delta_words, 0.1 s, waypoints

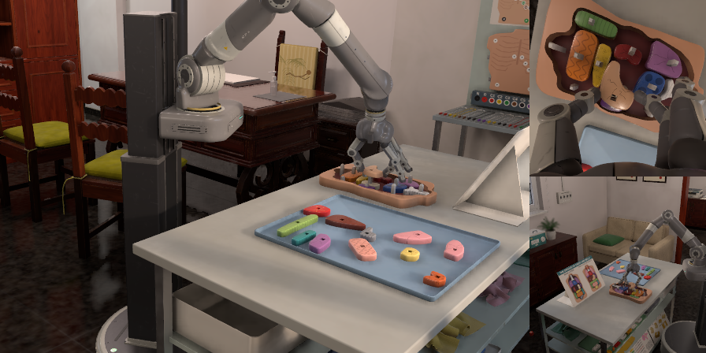R 362 548 1799, 10 97 23, 93 -1 -38, 56, tips 0 -41 176, 30 103 174, 0 38 178, -30 95 176. Base. Camera 1450, 1 31 95, 100 -4 0

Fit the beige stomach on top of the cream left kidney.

R down 6 close 15t500514497i500505497m500479495r500500500 B500500500
